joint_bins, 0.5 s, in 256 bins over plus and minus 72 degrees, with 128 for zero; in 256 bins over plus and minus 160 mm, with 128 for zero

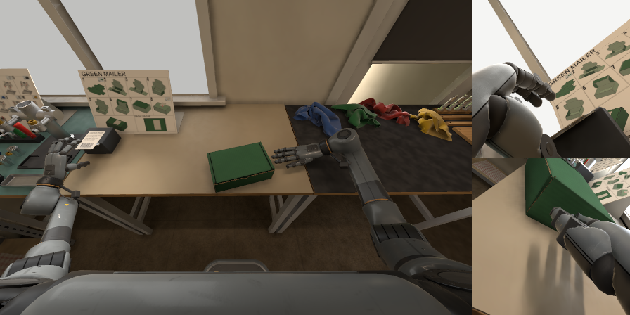R joints 18 35 -1 65 -96 88 86, 533 -263 807, 4 21 -98, 10 97 21, 28, tips 58 103 74, 33 143 97, 6 153 101, -22 144 97. L joints 6 40 17 42 -15 52 50, 553 658 879, 90 1 -44, -44 -1 -90, 90, tips 17 6 124, 28 -97 125, 6 -103 125, -17 -101 121. Torso joints 645. Base. Head 0 52. Camera 126 0 1393, 61 0 -79, 0 -100 0

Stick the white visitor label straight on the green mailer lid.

128 128 128 128 128 128 128 75 128 128 128 128 128 128 128 128 128 128 128 128 142 130 122 110 130 133 125 202 128 123 128 128 132 128 128 135 128 129 137 128 128 128 128 128 128 128
